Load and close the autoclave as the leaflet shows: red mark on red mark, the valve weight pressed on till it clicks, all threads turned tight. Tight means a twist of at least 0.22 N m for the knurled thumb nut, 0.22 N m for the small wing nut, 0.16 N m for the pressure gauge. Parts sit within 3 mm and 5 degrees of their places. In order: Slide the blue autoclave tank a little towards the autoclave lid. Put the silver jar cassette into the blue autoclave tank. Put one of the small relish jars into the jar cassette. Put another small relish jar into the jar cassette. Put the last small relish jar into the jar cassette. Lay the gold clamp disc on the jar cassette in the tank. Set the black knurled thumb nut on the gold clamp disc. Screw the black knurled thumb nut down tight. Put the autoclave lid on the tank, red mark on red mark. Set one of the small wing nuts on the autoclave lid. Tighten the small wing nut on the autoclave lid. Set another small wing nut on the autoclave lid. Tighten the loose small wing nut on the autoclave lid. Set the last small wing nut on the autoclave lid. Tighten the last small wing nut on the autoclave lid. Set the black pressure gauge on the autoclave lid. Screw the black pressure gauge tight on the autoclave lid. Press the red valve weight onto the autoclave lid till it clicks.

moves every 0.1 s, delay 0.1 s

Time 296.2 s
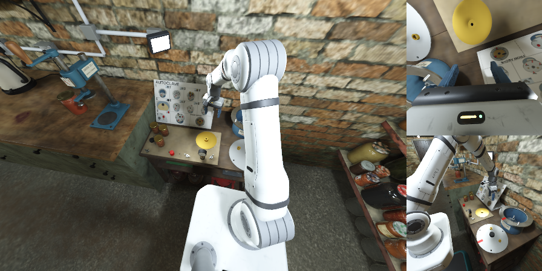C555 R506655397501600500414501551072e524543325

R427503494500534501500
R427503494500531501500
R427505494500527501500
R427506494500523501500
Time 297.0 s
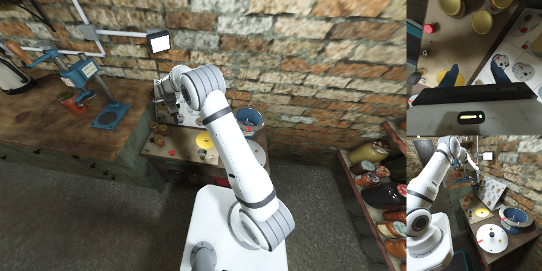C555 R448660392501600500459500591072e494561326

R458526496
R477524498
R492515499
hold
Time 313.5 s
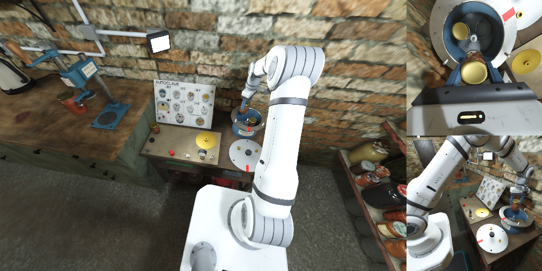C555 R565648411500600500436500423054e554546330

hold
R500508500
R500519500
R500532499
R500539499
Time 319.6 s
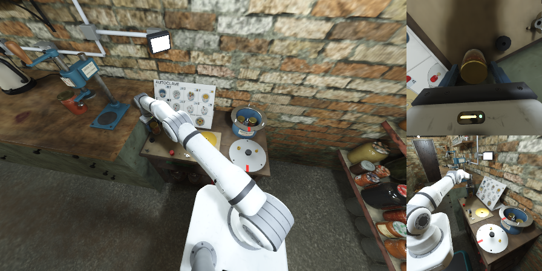C555 R415684396500600500441500419072e477601330

hold
R500500500500500500460
R500500500500500500460
R500500500500500500460
R500499500500500500460
R500499500500500500460
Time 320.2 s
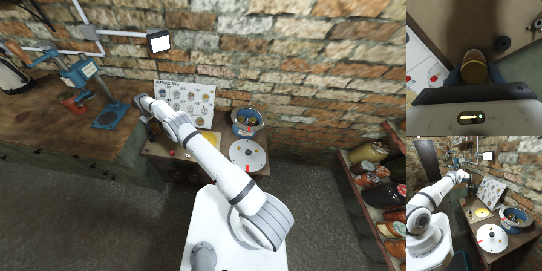C555 R415684396500600500441500419054e477601330

R500499500500500500490
R503495500500500500490
R508486500500500500490
R522477500500502500500
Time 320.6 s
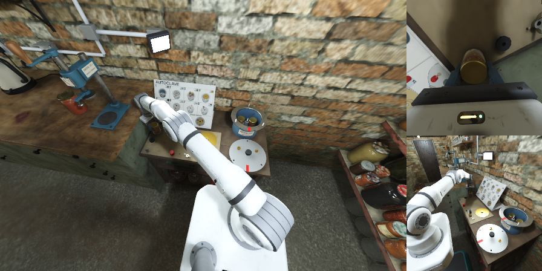C555 R417682396500600500441500419053e478598330

R542472498500505500500
R559470498500508500500
R568470497500511500500
R570473497500513499500
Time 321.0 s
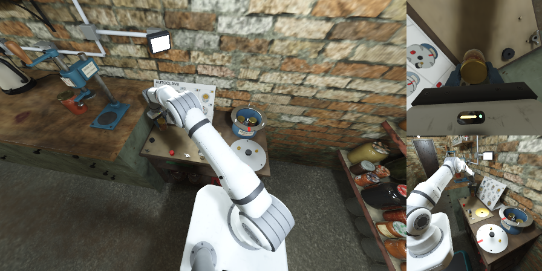C555 R437671395499600500434500425053e489572329

R570476497500515499500
R571477498500516499500
R571477498499517500500
R572477497499518500500
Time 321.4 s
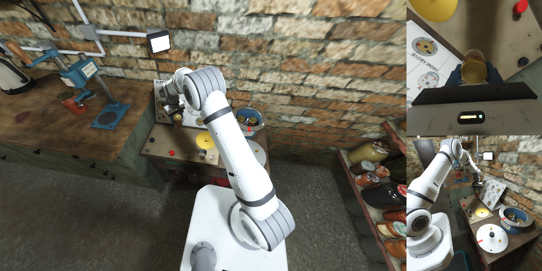C555 R465662394500600500419500441053e504554327

R571477498500518500500
R572477498500519499500
R571478498500519499500
R572478498499519499500
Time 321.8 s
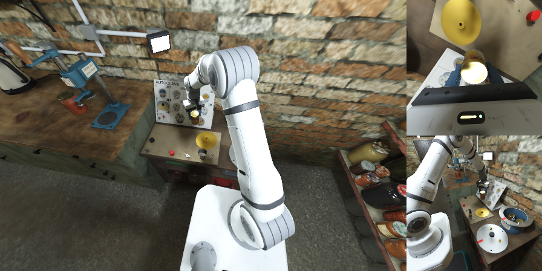C555 R494654394500600500407500463053e520542322

R571478498499519500500
R571477498500519500500
R571478498500518499500
R572478498500517499500
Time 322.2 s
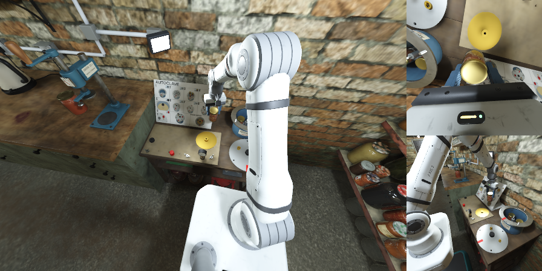C555 R522645393500600500401500488053e535534317

R573481499500516499500
R573484499500515500500
R573488498500513500500
R570496498500511500500
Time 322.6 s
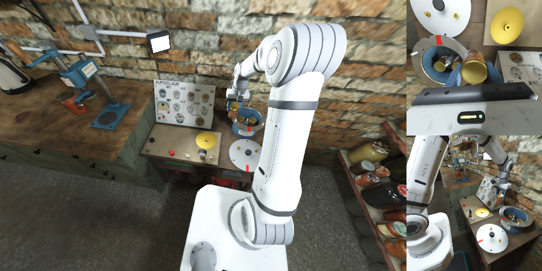C555 R550639392499600500400499509053e547531314

R565508498499508499500
R550519499499505499500
R530525500
R512520500
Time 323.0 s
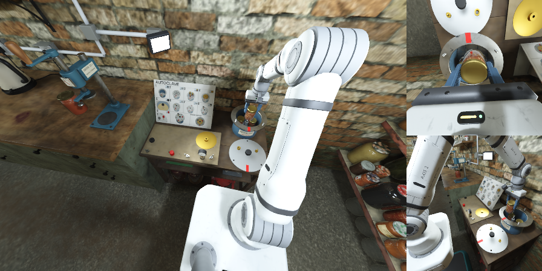C555 R571645392500600500401500517053e556534316

R503510500
hold
hold
R499499500500501500500
hold
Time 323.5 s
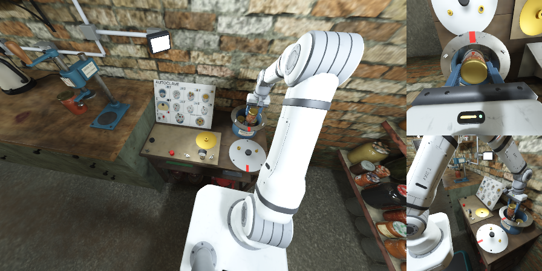C555 R572648392500600500401500517053e557535318

hold
R500509499
R500520499
R500532499
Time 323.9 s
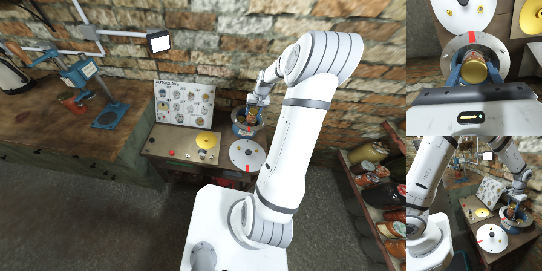C555 R572650392500600500402500518053e557537320

R500538500
R500543499
R500544500
R500541500
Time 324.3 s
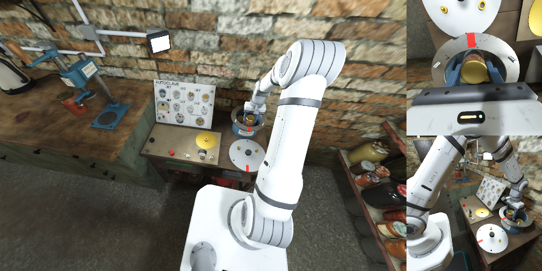C555 R572666392500600500402500518053e559544328

R500537500
R500528499
R501519499
R501512500
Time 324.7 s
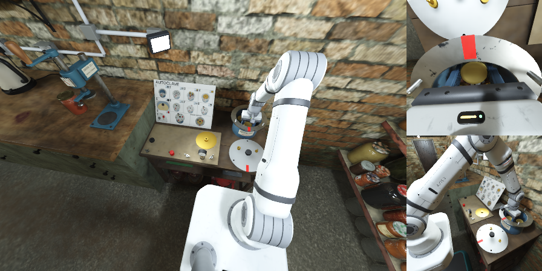C555 R572680391500600500402500518053e560551333

R500510500
R500507500
hold
R500500499
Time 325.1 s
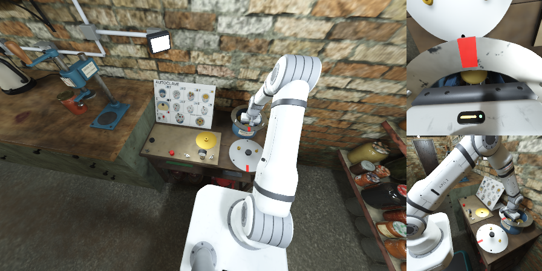C555 R572684392500600500402500518054e561553335

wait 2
R500500500500500500516
R500498500
R500494500
R500489500
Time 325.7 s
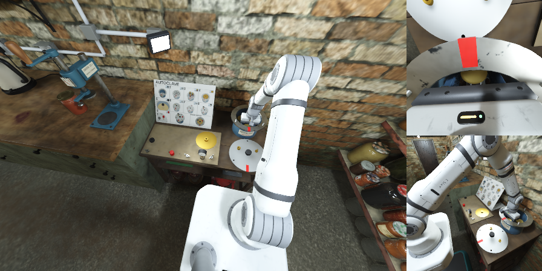C555 R572683392500600500402500518065e561553335

R500476500
R499461500
R497446499
R492439498
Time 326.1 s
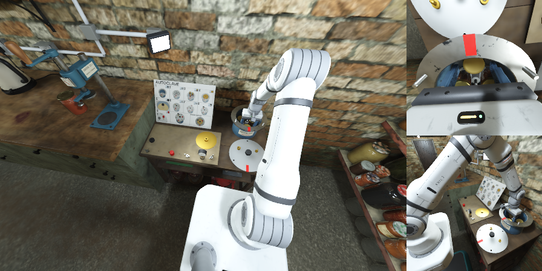C555 R572669392500600500402500518069e559545328

R481447496
R469461493
R454483490
R443500488
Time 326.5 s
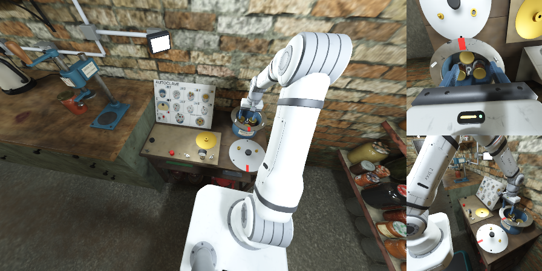C555 R560653389500600500402500518069e552535319

R435513486
R434518486
R434521486
R435524486
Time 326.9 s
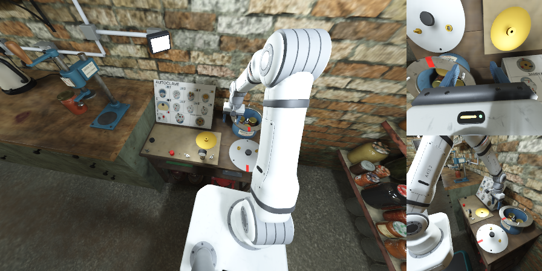C555 R534659384501600500402501518069e540535319

R437529487
R440535487
R449542489
R460546491
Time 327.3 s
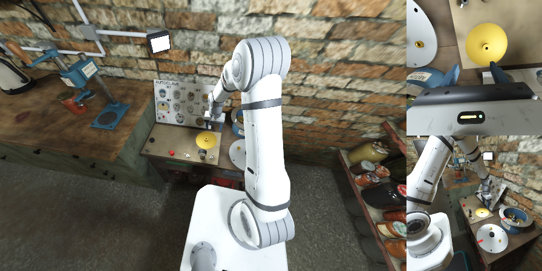C555 R511673378501600500402501518069e526541324

R476541495
R488531498
R497516499
hold
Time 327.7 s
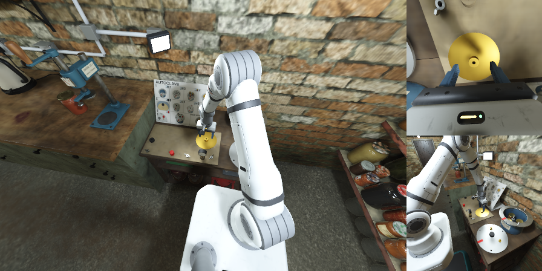C555 R504686377500600500402500518069e520549330

R500500500
hold
hold
hold
R502509501500500500481
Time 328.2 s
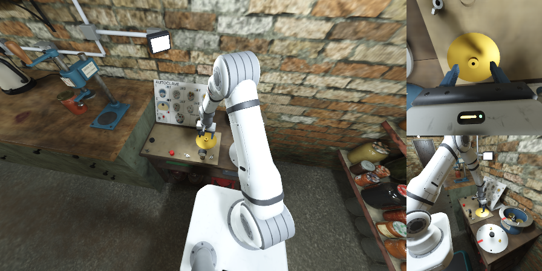C555 R504686377500600500402500518069e520549330

R503519503
R503523503
R501519501
R500511499
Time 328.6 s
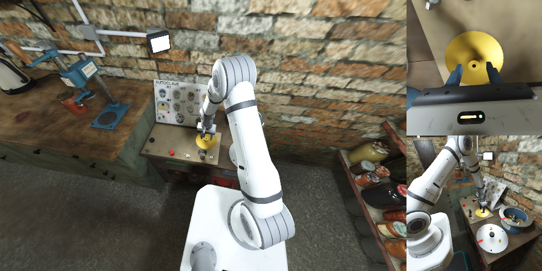C555 R505692378500600500402500518050e520553333

hold
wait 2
R500499500500500500460
R500500500500500500460
R500500500500500500460
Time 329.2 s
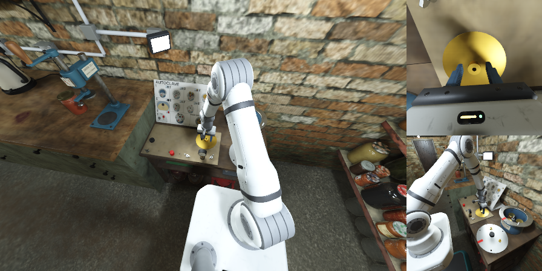C555 R505695378500600500402500518050e519555335

hold
R500499500500500500460
R500499500500500500467
hold
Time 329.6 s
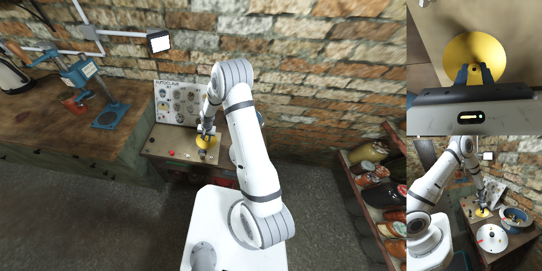C555 R505695378500600500402500518028e519555335

hold
R500494500
R500484500
R502467501
R506449502
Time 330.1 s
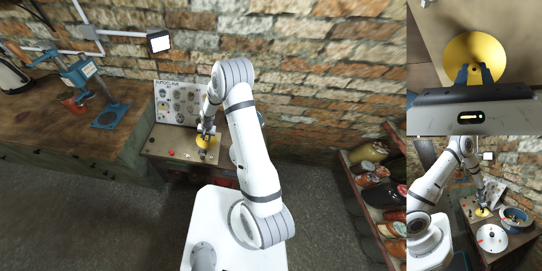C555 R505693377500600500402500518027e520554333

R513436505
R522431508
R533436512
R545445517
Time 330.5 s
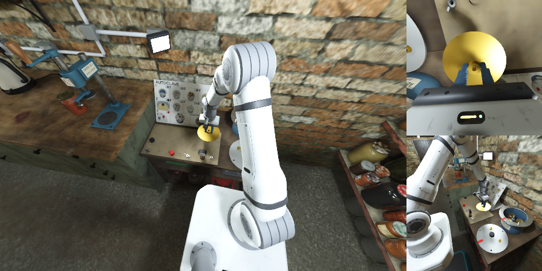C555 R511667380500600500402500518027e529537320

R556458520
R563470523
R567481524
R569489526
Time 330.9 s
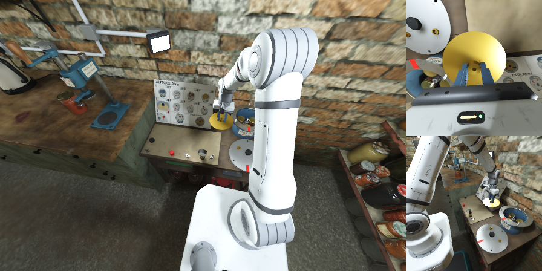C555 R533652388500600500402500518027e541534318

R570494525
R570496525
R564504523
R554515520
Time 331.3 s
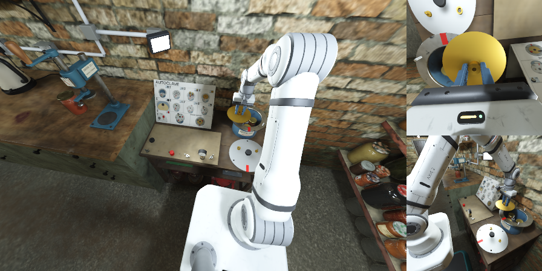C555 R561649398500600499402500518027e554540323

R538525514
R521528507
R508522502
R501511500
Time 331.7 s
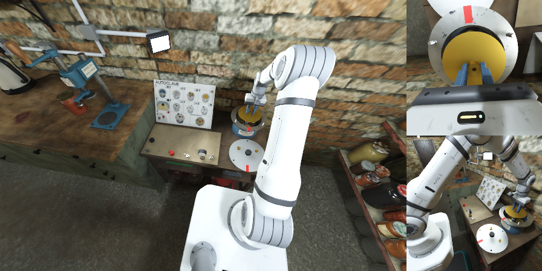C555 R574659403500600499402500518027e559547330

R499502500
hold
hold
R499507500
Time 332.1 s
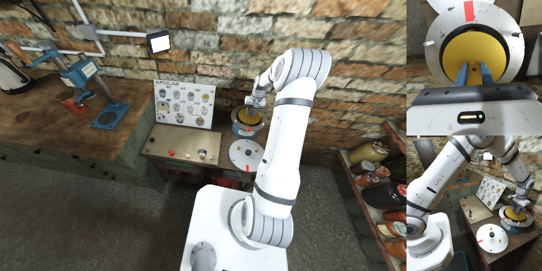C555 R574661403500600500402500518027e559547330

R499515500
R499519500
R500515499
R500507499501500500500
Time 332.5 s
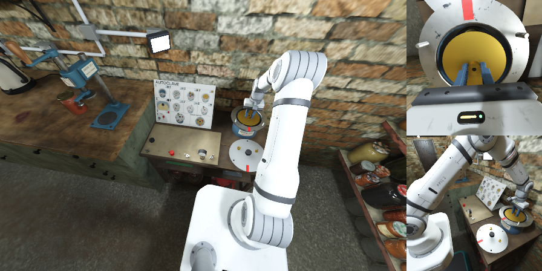C555 R574667403500600499402500518028e560551333

hold
hold
hold
R500507500
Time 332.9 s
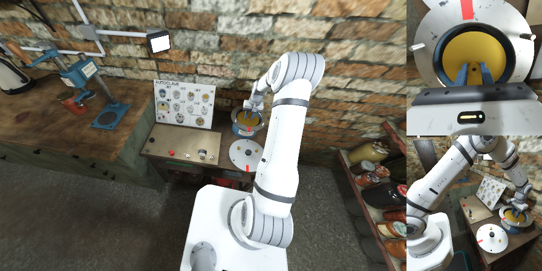C555 R574669403500600500402500518027e560551333

R500515500
R500517500
R500512500
R499506500
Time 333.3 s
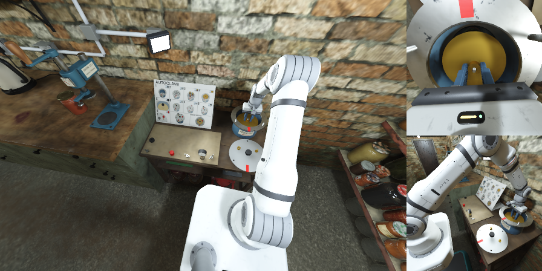C555 R574674403500600500402500518028e561554336

hold
hold
R500500500500500500522
R500497500
R500491500
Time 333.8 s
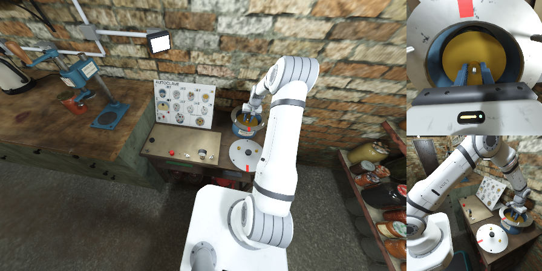C555 R574675403500600500402500518036e561554336

R499482499
R498467499500498500500
R493456499500495500500
R476457496500493500500
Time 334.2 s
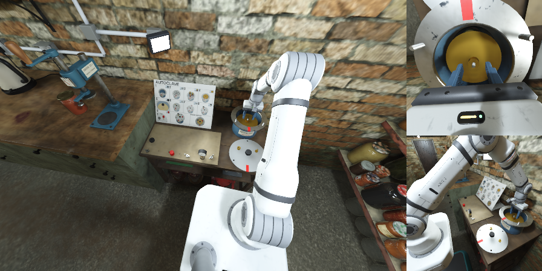C555 R573666403500600500401500516050e560550333

R456467492500491500500
R439481490500489500500
R431491488500487500500
R427500487499486500500
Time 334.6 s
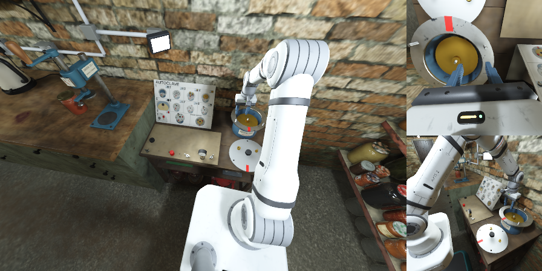C555 R552654400500600501400500500050e548540325

R426504488499485500500
R426507488500484500500
R427509488500483501500
R427510487500482501500
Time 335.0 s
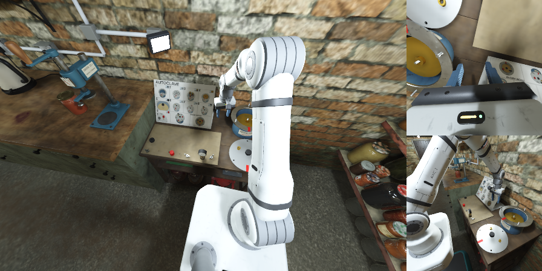C555 R522656394501600500402501479050e534539323

R427511487500482501500
R427511488500482500500
R427510488500483500500
R427510488500483501500
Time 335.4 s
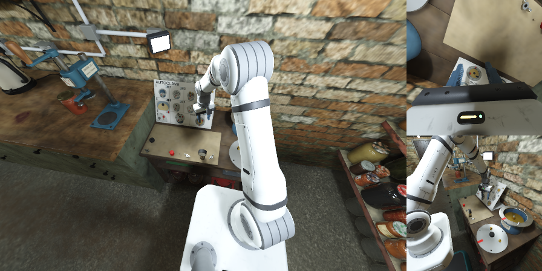C555 R493661389501600500411501455050e519543323

R427511488500483501500
R428511488500483501500
R427511487500483500500
R427511487500484500500
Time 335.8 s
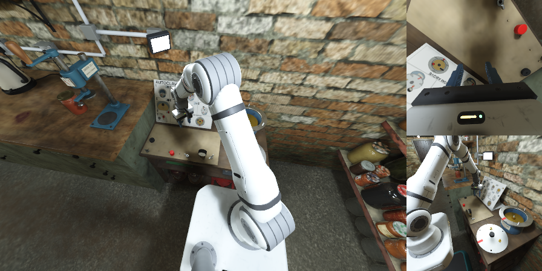C555 R464665384501600500424501436050e503550322

R427511487500486501500
R428512488500487501500
R428512488500489501500
R429513489500491500500
